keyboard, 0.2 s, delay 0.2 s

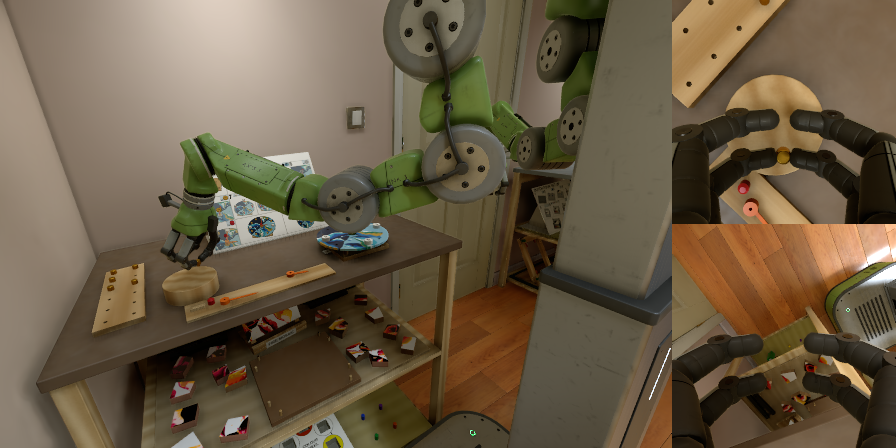R 507 286 1004, 0 100 0, 1 0 -100, 30, tips 18 -23 131, 18 23 131, -18 23 131, -18 -23 131. L -350 295 619, -37 92 11, 30 0 95, 7, tips 19 12 130, 18 -12 131, -18 -13 131, -18 13 131. Base. Camera 1211, -2 34 94, 100 5 0

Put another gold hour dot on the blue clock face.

L> d41 w25 k1 e5 l2
